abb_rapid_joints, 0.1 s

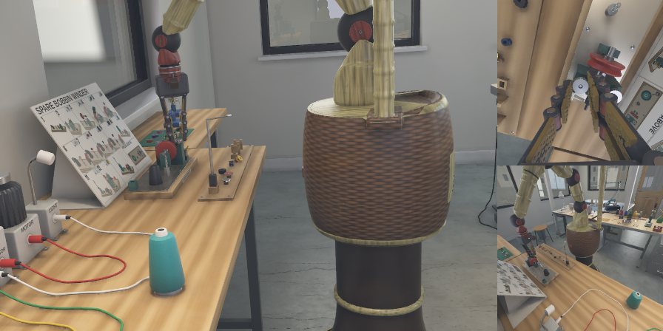R joints 0 16 36 91 -1 36 60, 577 -3 108, 0 -2 -100, 86 51 -1, 22. Torso joints 249. Base. Camera -76 1525 471, 27 -92 -28, -96 -26 -7
MoveAbsJ [0.0,16.3,36.3,91.3,-1.4,36.0,60.1], vmax, fine, tool0;
g_MoveTo 22.4;
Set_torso [249.5];
Set_base [0.0,0.0,0.0];

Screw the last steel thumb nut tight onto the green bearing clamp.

MoveAbsJ [0.1,16.1,36.4,91.5,-1.2,35.8,65.2], vmax, fine, tool0;
g_MoveTo 13.6;
Set_base [0.1,-0.2,0.0];
